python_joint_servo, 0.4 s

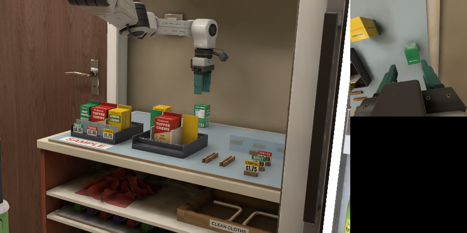R joints -24 74 73 39 -67 -88 -104, 986 4 153, 0 0 -100, 100 1 0, 58. Torso joints 559. Base. Camera -579 -747 436, 85 47 -22, 49 -87 4
arm.servo_j([-0.411, 1.289, 1.283, 0.682, -1.171, -1.528, -1.824])
arm.gripper.move(0.058)
torso.move(0.559)
base.move(0.000, 0.000, 0.000)

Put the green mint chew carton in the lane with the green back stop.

arm.servo_j([-0.341, 1.288, 1.256, 0.522, -1.159, -1.476, -1.801])
